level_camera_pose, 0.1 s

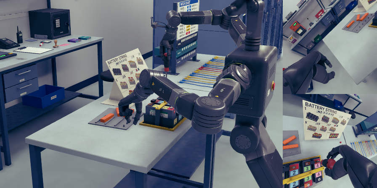R 140 485 2106, 11 95 -28, -34 30 89, 32, tips 12 24 124, 24 70 125, 6 72 125, -10 41 56, -22 42 51. L -36 591 1451, 0 100 0, 81 0 -58, 6, tips 16 -32 124, 16 -62 126, 6 -43 74, -10 -40 66, -22 -39 59. Base. Camera 792, 0 31 95, 100 0 0
R535621777511595472466530589032t500500500i500500500m500500500r500500500l500500500 L491648613500600500581500442006t500500500i500500500m500500500r500500500l500500500 B500500500

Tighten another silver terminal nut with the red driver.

R535621776522595478433531567038t500496500i500504500m500505500r500501500 Ll500500499
